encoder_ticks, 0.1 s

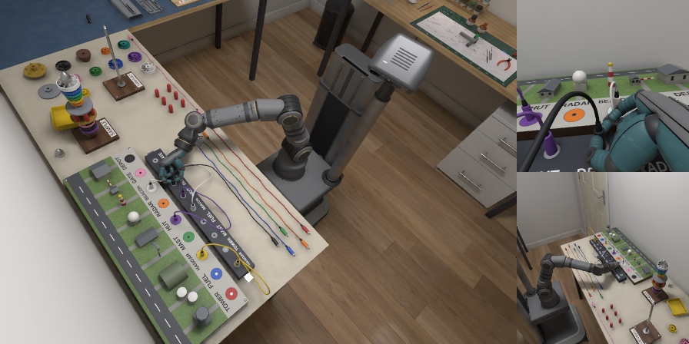R joints 11 15 -21 92 72 52 -27, 573 -101 38, 33 70 -63, 92 -39 4, 1, tips 17 29 91, 16 49 91, 6 38 53. Torso joints 231. Base. Camera 805 411 987, -43 -33 -84, -75 65 13
2176,2218,1806,3098,2864,2639,1742,1,17,29,91,16,49,91,6,38,53,231,0,0,2048

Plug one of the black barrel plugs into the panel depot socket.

2173,2214,1805,3096,2851,2643,1757,0,17,47,80,19,32,80,6,38,55,230,0,0,2048
